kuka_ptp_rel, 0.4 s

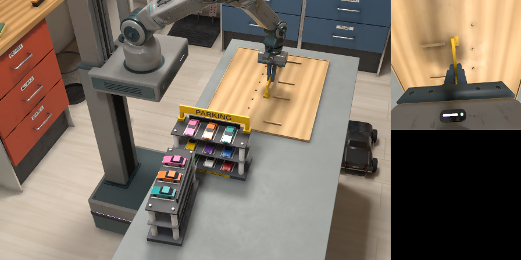R joints 6 53 37 102 -50 45 -28, 545 165 879, 1 -9 -100, -100 4 -1, 6. Torso joints 590. Base. Camera 801 -1412 2041, -26 69 -67, 95 32 -4

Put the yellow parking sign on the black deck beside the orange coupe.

PTP_REL {A1 0.98, A2 -1.78, A3 0.99, A4 0.73, A5 1.17, A6 0.92, A7 -0.95}
GRIP(0.0)
